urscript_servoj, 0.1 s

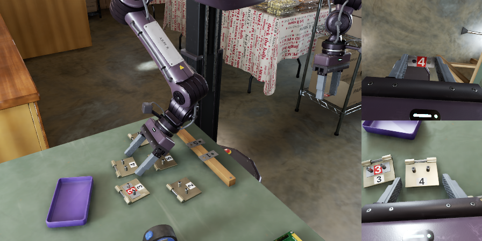R joints 46 71 -86 82 -75 -52 33, 312 -614 15, -16 -73 -67, -98 21 0, 83. L joints 81 5 -88 70 -78 -14 -31, 532 -61 144, 14 -10 -98, -8 -99 9, 54. Torso joints 836. Camera 974 -957 636, -66 51 -55, 61 79 0
servoj([0.8063, 1.2359, -1.5044, 1.4305, -1.3047, -0.9101, 0.5817]) # right
rq_move(63) # right
servoj([1.4094, 0.0799, -1.5432, 1.2219, -1.3652, -0.2442, -0.5377]) # left
rq_move(129) # left
set_torso([0.836])

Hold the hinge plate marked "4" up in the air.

servoj([0.8058, 1.2360, -1.5051, 1.4277, -1.2981, -0.9064, 0.5751]) # right
rq_move(124) # right
servoj([1.4101, 0.0783, -1.5433, 1.2193, -1.3657, -0.2434, -0.5383]) # left
rq_move(149) # left
